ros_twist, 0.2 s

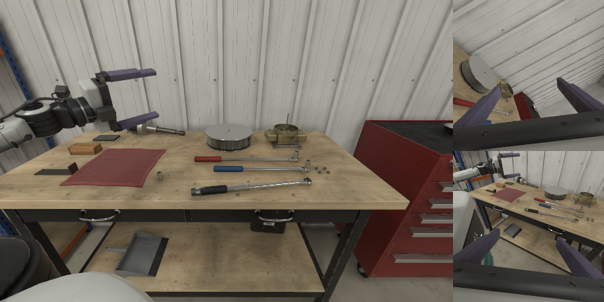R 273 -56 292, 24 85 -47, 94 -33 -11, 128. L 379 627 317, 100 2 7, -6 -34 94, 128. Camera 135 65 420, 63 63 -45, 71 -71 0

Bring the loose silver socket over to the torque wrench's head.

right_twist: {linear: {x: 0.000, y: 0.000, z: 0.000}, angular: {x: 0.00, y: 0.00, z: 0.00}}
right_gripper: {position: 0.128}
left_twist: {linear: {x: -0.021, y: -0.005, z: -0.200}, angular: {x: 1.53, y: 0.61, z: -0.21}}
left_gripper: {position: 0.128}
